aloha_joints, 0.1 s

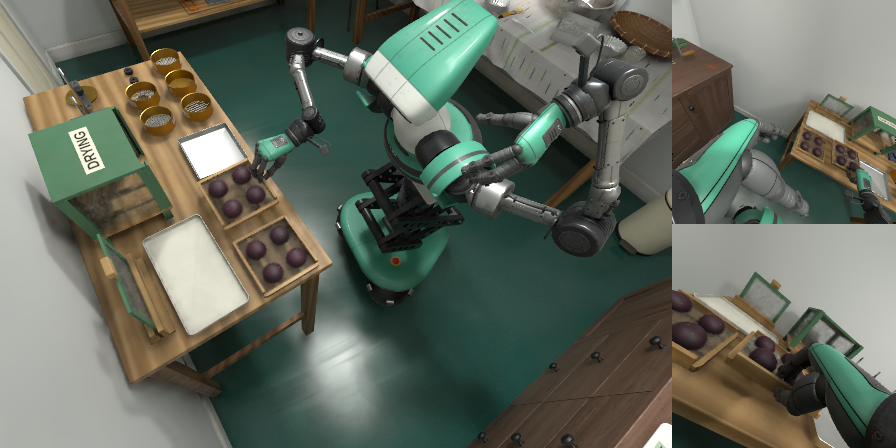R joints 114 52 -92 133 -153 71 -97, 576 -65 64, 48 9 -87, 86 16 49, 5, tips 15 36 123, 23 56 125, 6 56 125, -10 42 57, -21 39 54. L joints 75 116 31 108 -48 110 -74, 244 286 432, 45 -63 -63, -65 -72 24, 96, tips 15 12 123, 21 -106 124, 4 -106 125, -13 -107 122, -28 -104 102. Torso joints 85. Base. Camera 699 576 891, -27 -43 -86, -91 41 8
[1.315, 2.020, 0.543, 1.893, -0.834, 1.914, -1.294, 1.00, 0.015, 0.012, 0.123, 0.021, -0.106, 0.124, 0.004, -0.106, 0.125, -0.013, -0.107, 0.122, -0.028, -0.104, 0.102, 1.998, 0.907, -1.606, 2.319, -2.673, 1.247, -1.696, 0.05, 0.015, 0.036, 0.123, 0.023, 0.056, 0.125, 0.006, 0.056, 0.125, -0.010, 0.042, 0.057, -0.021, 0.039, 0.054, 0.085, 0.000, 0.000, 0.000]

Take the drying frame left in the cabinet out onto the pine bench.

[1.315, 2.020, 0.543, 1.893, -0.833, 1.914, -1.294, 1.00, 0.015, 0.012, 0.123, 0.021, -0.106, 0.124, 0.004, -0.106, 0.125, -0.013, -0.107, 0.122, -0.028, -0.104, 0.102, 1.977, 0.908, -1.621, 2.323, -2.716, 1.245, -1.680, 0.00, 0.017, 0.055, 0.116, 0.021, 0.045, 0.121, 0.005, 0.047, 0.120, -0.011, 0.042, 0.056, -0.020, 0.039, 0.054, 0.086, 0.000, 0.000, 0.000]
